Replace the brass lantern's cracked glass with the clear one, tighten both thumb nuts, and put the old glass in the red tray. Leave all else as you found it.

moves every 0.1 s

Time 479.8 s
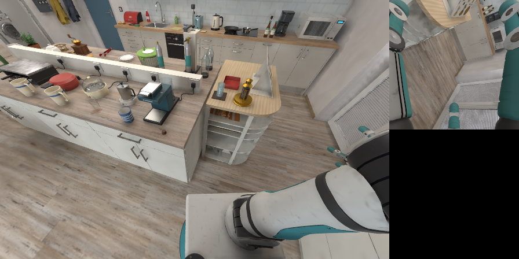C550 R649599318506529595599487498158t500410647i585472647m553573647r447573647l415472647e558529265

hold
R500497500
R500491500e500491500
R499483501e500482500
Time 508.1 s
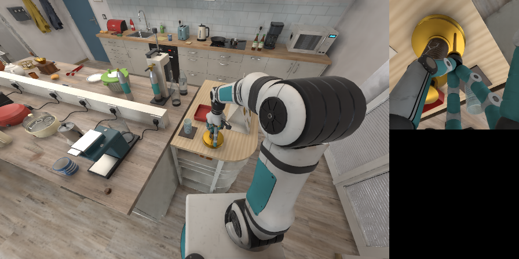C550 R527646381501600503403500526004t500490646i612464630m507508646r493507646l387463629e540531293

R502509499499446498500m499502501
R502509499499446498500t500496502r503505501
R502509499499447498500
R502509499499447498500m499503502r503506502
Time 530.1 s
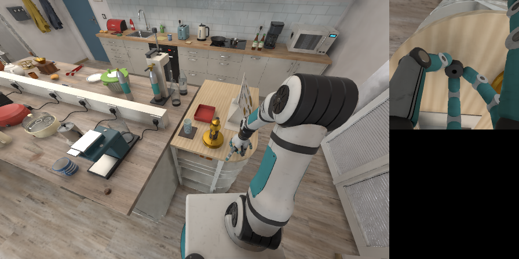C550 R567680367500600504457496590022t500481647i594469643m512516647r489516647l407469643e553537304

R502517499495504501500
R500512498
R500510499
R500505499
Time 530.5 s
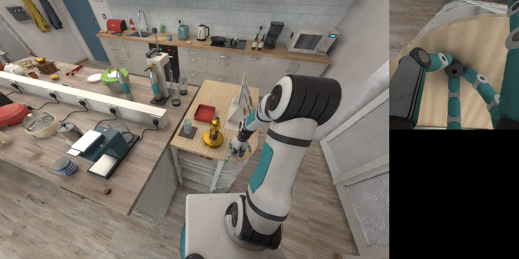C550 R567687367499600499460500592022t500481647i594469643m511515647r489516647l407469643e555540311

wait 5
R500499500
hold
hold
hold
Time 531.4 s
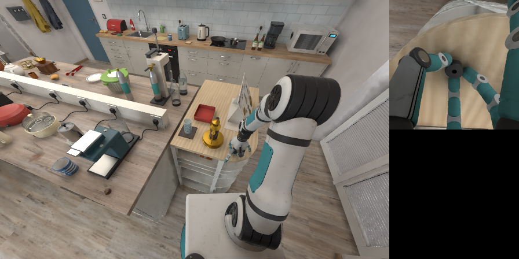C550 R567687367499600499460500592022t500481647i594469643m512515647r489516647l407470643e555541311

R500500499t500503498m498498498r501498499
Rt500499500m500499500r500499500
Rm500501500r500501500
Rm501501500r500501500
Rt500499500m501501500r499501500
Rm501501500r499502500
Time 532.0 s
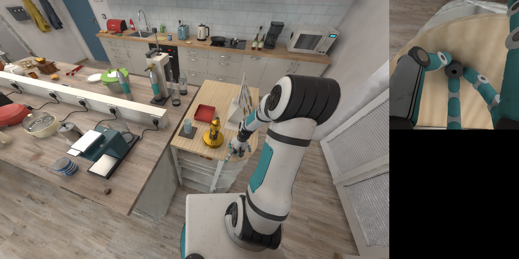C550 R567687367499600499460500592026t500479647i594469643m512517647r488517647l407470643e555541311

Rt500495500i501500499m503504500r497504500l499500499
Rt500492500i510497494m505506500r496507500l491497494
Rt500491500i512496492m505507500r495507500l488496493
Ri512496491l485495490
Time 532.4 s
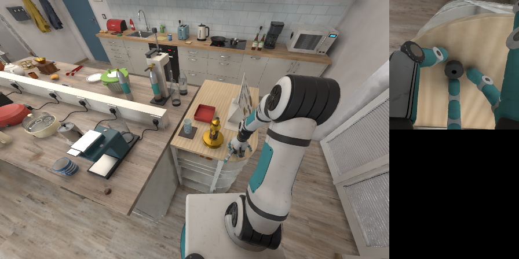C550 R567687367499600499460500592041t500471647i604466637m517522647r484523647l398467637e555541311

Rl489497492
Ri506498495l492498494
Ri505499496
Rl497499498
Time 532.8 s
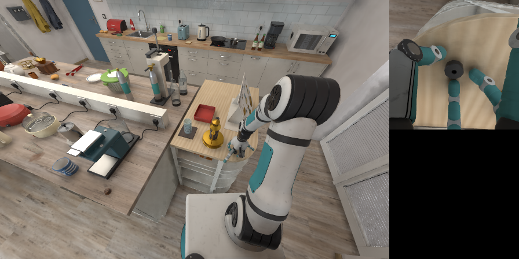C550 R567687367499600499460500592045t500470647i607465634m518524647r482525647l388464630e555541311

Ri504499496
Ri505498495
hold
R500492499501501500500
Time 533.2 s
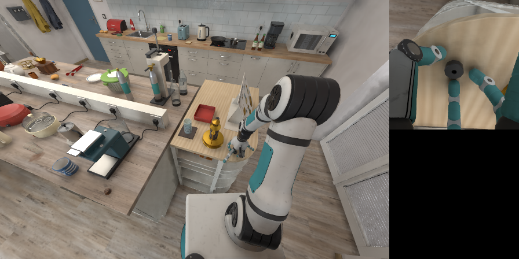C550 R567687367499600499460500592045t500470647i612464630m518524647r482525647l388464631e555541311

R500479499502502501500
R499467500505506501500t500504500m497497500r503496500
R498459502509510502500t500508500m495494500r505494500
R495455506512513502500t500510500m494491500r506491500
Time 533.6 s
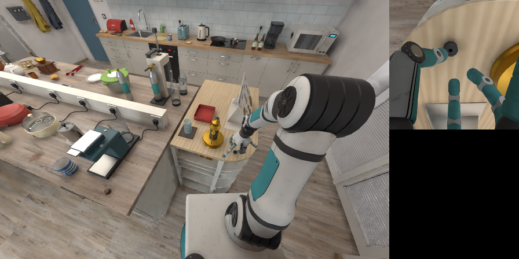C550 R566672369498599510471490595036t500475647i612463629m515521647r485521647l389464631e552534299

R491454511513514502500t500511500m493490500r507490500
R487454516512513502500t500511499m493490499r507490499
R484454520512512503500t500504499m498498499r502498499
R482455523512512503500t500506497i498501502m496495497r504495497l500500499
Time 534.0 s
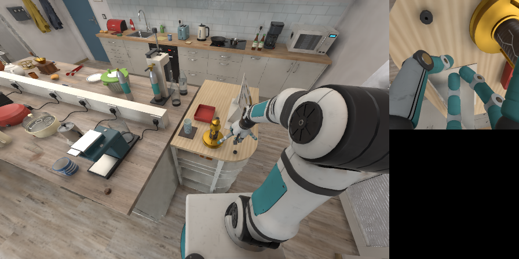C550 R560652377498596529491471595015t500485646i612463629m509513646r491513647l389464631e547529282

R481457526511512502500t500502500i501500500m498498500r502498500l499499498
R480461528511512502500t500503501m498497501r502497501
R479467529511513503500t500502502m498498501r502497501
R480474527506514503500t500501500i499500501m499498499r501498499
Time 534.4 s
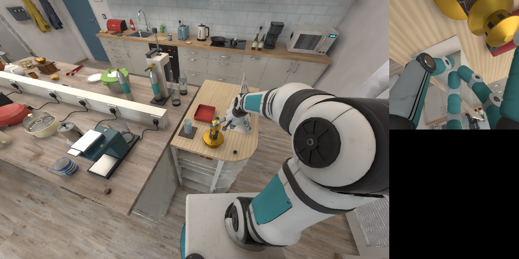C550 R550636390503590543511457589008t500488647i612464630m507510647r493510647l391464633e545528275

R484482522496513503500t500506496i498500501m496494496r504494496l498500498
R487488520489513504500t500501500i501500499m499499500r501499500
R487492521488513505500
R486494522488513505500l495498495
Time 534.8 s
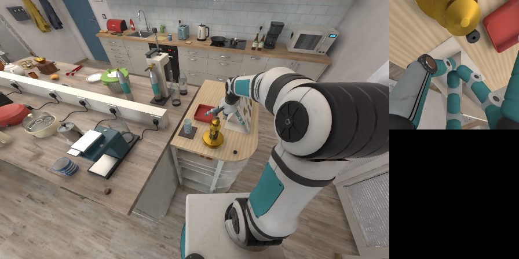C550 R544631399505596529531471591006t500490646i612464630m507509647r493508647l393466635e544530286

R484496523487513504500
R485500522487513504500
R488505518487513504500
R492509513488513505500
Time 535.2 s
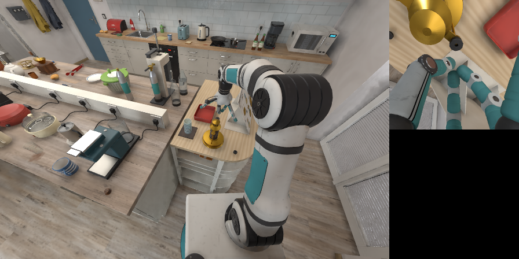C550 R537632407503600508550492586006t500489647i613464629m507509647r493509647l392465633e542536304

R496513508488513505500
R499511503491510503500
R501505500
hold
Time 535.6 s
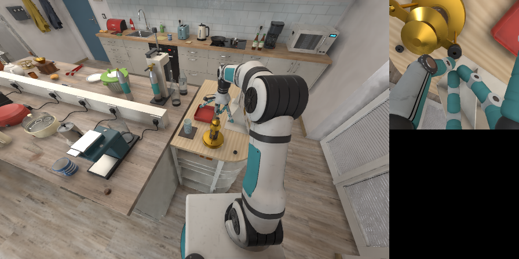C550 R537636408500600497560502580006t500489647i613464629m507509647r493509647l392465633e542541313

R501499498
hold
R501500500500511500500
R501499500500531500500
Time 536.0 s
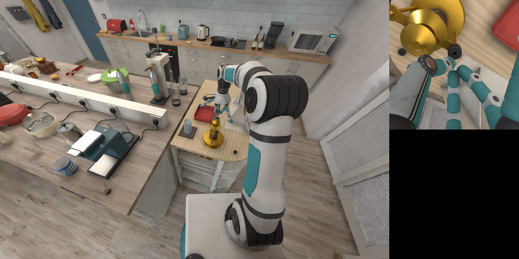C550 R536636409499600497570502571006t500489647i613464629m507509647r493509647l392465633e542541313

R501499499500544500500
R501499498500548499500
R501499498500549499500
R501499499500549499500
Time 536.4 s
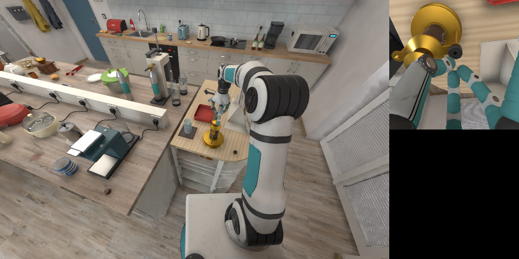C550 R536636409499600498599501516006t500489647i613464629m507509647r493509647l392465633e542541313

R502499499499548499500
R501499499499548499500
R501499499500549499500
R501499499500549498500
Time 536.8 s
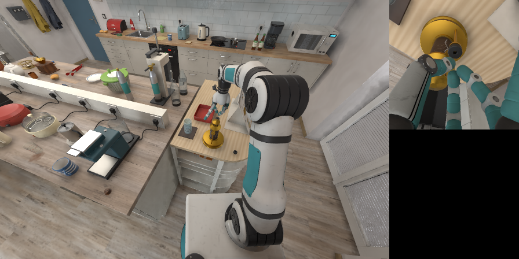C550 R537636409499600498578499437006t500489647i613464629m507509647r493509647l392465633e542541313

R501499499500548498500
R501499499500548499500
R501504499500538500500
R501513499500518500500
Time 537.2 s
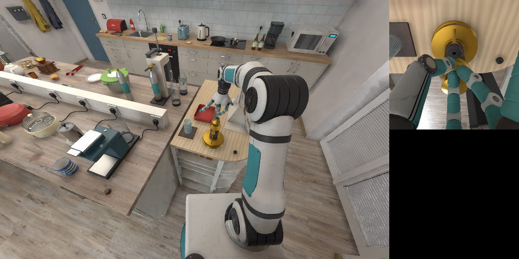C550 R536638409499600498527498404006t500489647i613464629m507509647r493509647l392465633e542541314

R501519499
R501519499
R501518498500500500500
R501516498
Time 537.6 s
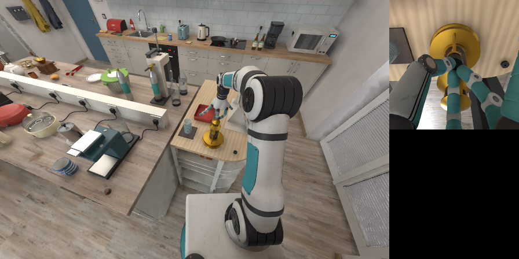C550 R537646409499600498526498404005t500490647i613464629m507508647r493507647l392465633e542543316

R501511499500488500500
R501509498500467501500
R501509498500452501500
R500509498500447501500r502504501
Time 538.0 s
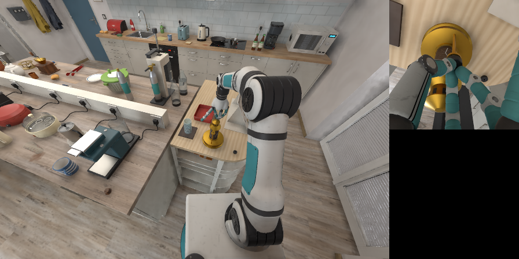C550 R537646410500600498571499429003t500491646i613464629m505509646r492505646l392465633e542544317

R500509498500447501500t500498501r503505501
R501509498499447502500
R501509498499447502500m502500501r504506501
R500509498499447502500t500498501
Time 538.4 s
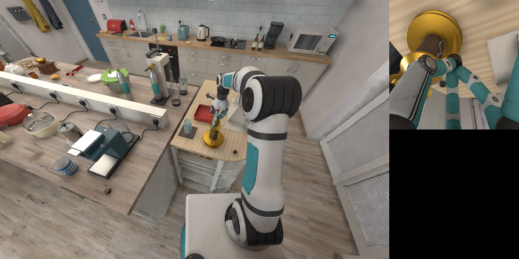C550 R537646410499600498600501501003t500490646i613464629m505509646r493506646l392465633e542544317

R500509498500447501500r504507501
R500509498500447501500t500497502
R501509498499447501500m503500502r504507502
R501509498499447502500r502503501
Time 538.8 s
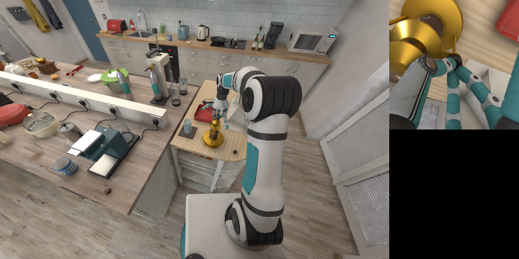C550 R537646410499600499569502572004t500490646i613464629m505509646r493507646l392465633e542543317

R501509498499447502500r501502501
R501509498499448501500t500496502m504500502r500502501
R501509498499448501500r500502501
R501509498500447501500m505500502
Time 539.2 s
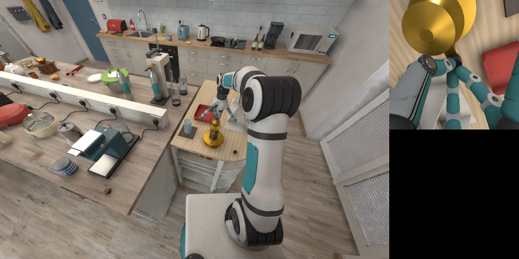C550 R537646410499600498498502600003t500490646i613464629m505508646r493506646l392465633e542544318

R501509498500447501500
R501509498499447501500
R501509498499447501500m506501503
R501509498500447501500
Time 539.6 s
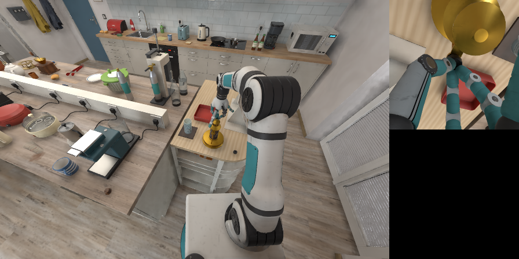C550 R536646410499600498427501569004t500490646i613464629m506508646r492506646l392465633e542544318

R501509498500447501500
R501509498500447501500m506502503
R502509498500447501500t500496503
R502509498499447501500
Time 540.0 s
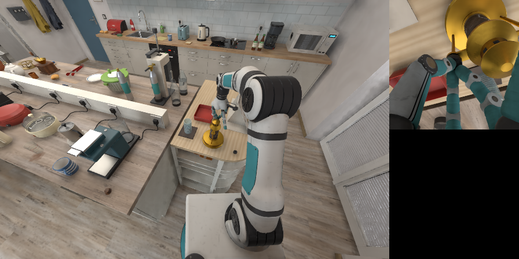C550 R536646410500600498400500496004t500490646i613464629m506508647r492507646l392465633e542544317

R502509499499447501500m506503503
R501510499500447501500
R501510498500447502500t500494502
R501509498499447501500m505502502r501501500
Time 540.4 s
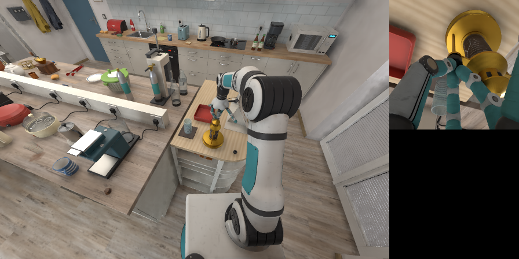C550 R536646410499600498433498426004t500491646i613464629m506508647r492507646l392465633e542544317

R501509499500447501500
R501508499500452501500t500494503r502501500
R501502499500471501500m504503503
R501497499r502502501
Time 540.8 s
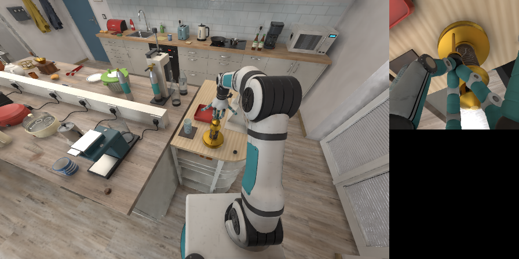C550 R536646409500600498481498402006t500489647i613464629m508508647r493508646l392465633e542543317

R501496499t500494503r501501500
Rt500498501m502503501
Rt500503499
Rt500505498m498499499
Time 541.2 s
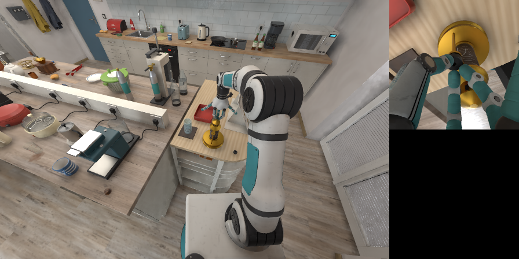C550 R536645409499600498482498402010t500486648i613464629m510511649r494509646l392465633e542543316

Rm497498498
Rm496498498
R501499499500514500500
R502499499499535499500m498499499
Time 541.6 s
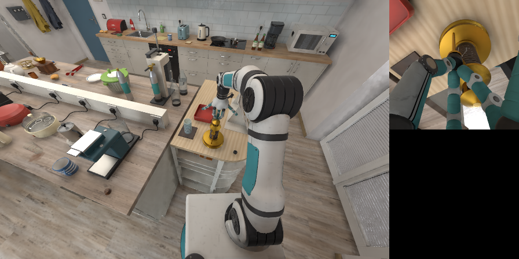C550 R536645409499600498473498404006t500489647i613464629m508510647r493509646l392465633e542543316

R502499499499548499500
R501500500500551499500
R501500499500552499500
R501499499500552499500
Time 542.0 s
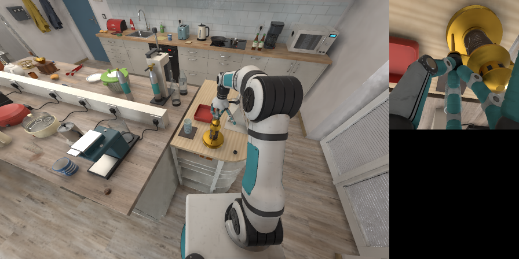C550 R537645409499600498410498457006t500489647i613464629m507509647r493508646l392465633e542543316

R501499499499552499500
R501499499499552499500
R501500499500552498500l498500498
R501499499500552498500
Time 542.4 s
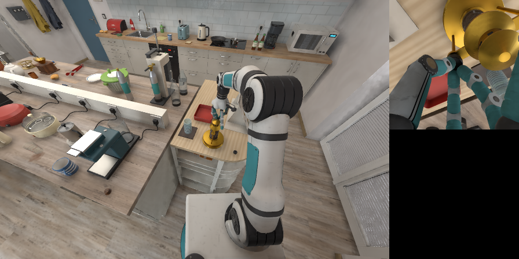C550 R537645409500600498406500534006t500489647i613464629m507509647r493508646l392465634e542543316

R501499499499552499500
R501499499499552499500l497499497
R501499499500552499500
R501499499500552499500
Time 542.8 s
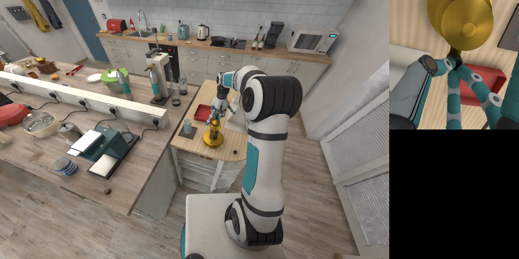C550 R537645409499600497459502591006t500489647i613464629m507509647r493508646l394466635e542543316

R501499499500552499500
R501500499500551499500
R501499499500551499500
R501499499499552499500
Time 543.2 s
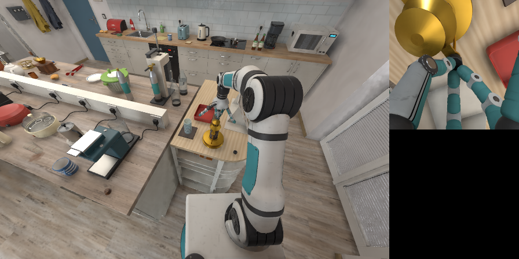C550 R537645409499600498535503594006t500489647i613464629m507509647r493508646l394466635e542543316

R501499499499552499500
R501499499500552499500
R501499498500552499500
R501499498500552499500
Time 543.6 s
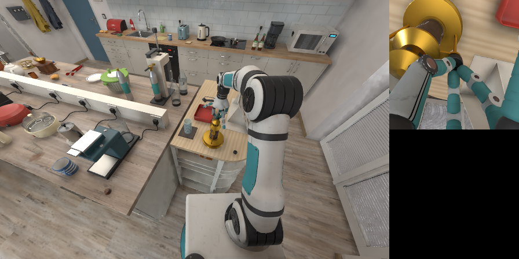C550 R537645409499600498587502549006t500489647i613464629m507509647r493508646l394466635e542543316

R501499499500552498500
R501499499499552498500
R501500499499552499500
R501499499500552499500
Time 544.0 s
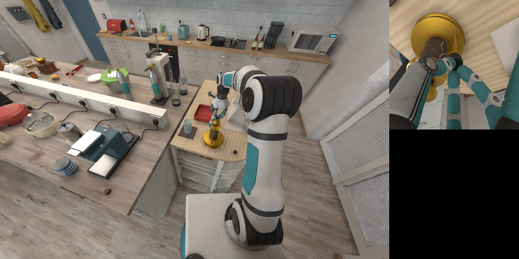C550 R537645409499600497593500463006t500489647i613464629m507509647r493508646l394466635e542543316

R501499499500552499500
R501499499500552499500
R501499499500552499500
R501501499500545499500
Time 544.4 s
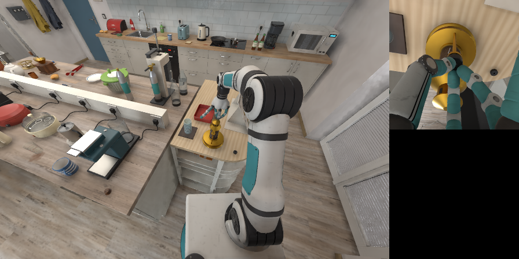C550 R537645409499600498540498408006t500489647i613464629m507509647r493508646l394466635e542543316

R501507499500525499500
R501511499500501500500
R501510498500475500500
R501509498499455501500
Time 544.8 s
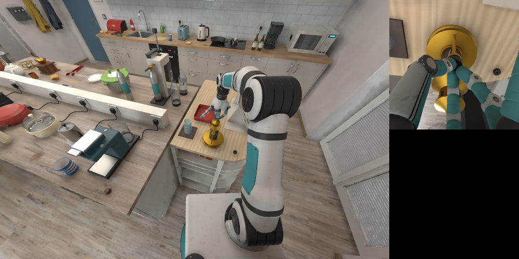C550 R537646410500600499550499413005t500490646i613464629m506509646r492508646l394466635e542544317

R500509498499447501500
R501509498499447501500t500498500
R501509497500447502500t500498501m500498501
R501509498499446502500r502501501
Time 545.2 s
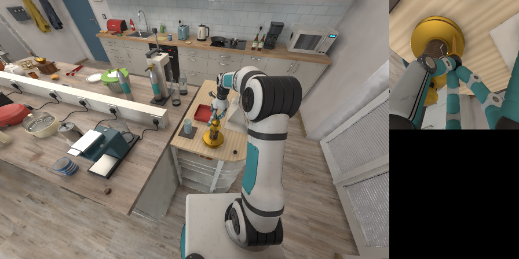C550 R537646410499600499597501475005t500489646i613464629m506508646r492507646l394466635e542543317

R501509498499446501500m501500501r502502501l493498494
R500509498499447501500t500501500i499500501m501500500r502501500l494498495
R500510497499447501500i498500502r502501500
R501509498500447501500l498499498
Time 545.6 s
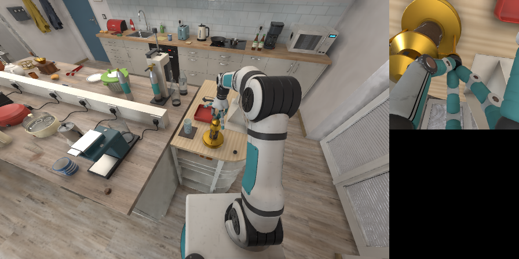C550 R537646410500600498586501551004t500490646i612464630m506508646r493507646l389464631e542544317

R501509498500447502500
R501509498499446502500
R501509498499446501500
R501509498500447501500
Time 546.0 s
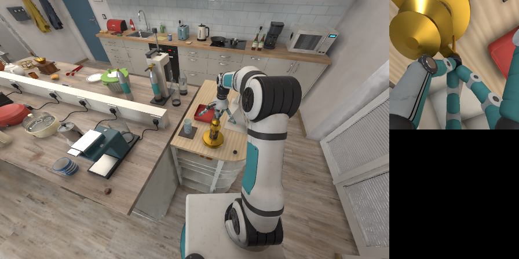C550 R537646410499600498523502597004t500490646i611464631m506508646r493507646l389464631e542544317

R501509498500447501500
R501509498500447501500l501500501
R501509498499446501500
R501509498499446501500
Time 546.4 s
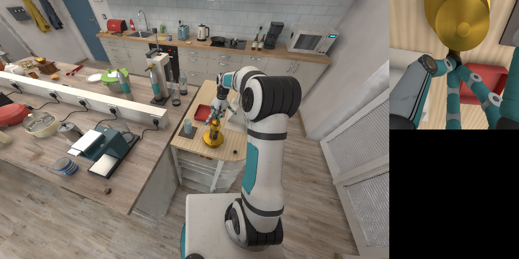C550 R536646410499600498456501590004t500490646i611464631m506508646r493507646l389464631e542544318

R502509498500447501500
R502509498500447501500
R502509499500447501500
R501509499499446501500
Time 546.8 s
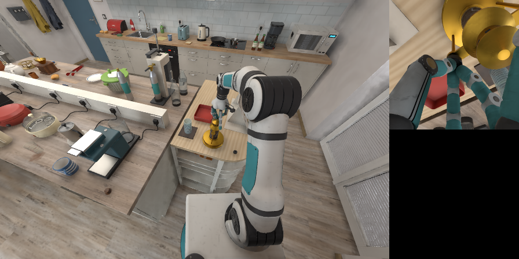C550 R537646410499600498403500522003t500491646i611464631m507508646r493507646l390464631e542544317

R501509499499446501500
R502509499500447501500
R502509499500447502500
R501509499500447501500
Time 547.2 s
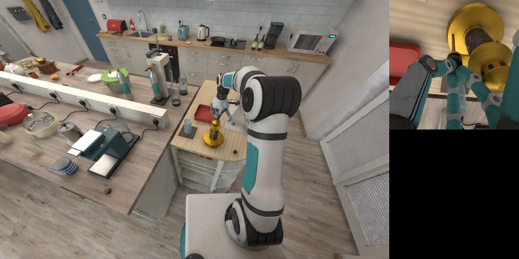C550 R537646410499600498416498446003t500492645i611464631m506508646r493507646l390464631e542544318

R501509499500447501500
R501509498500446501500
R501508499500448501500
R501503499500464501500
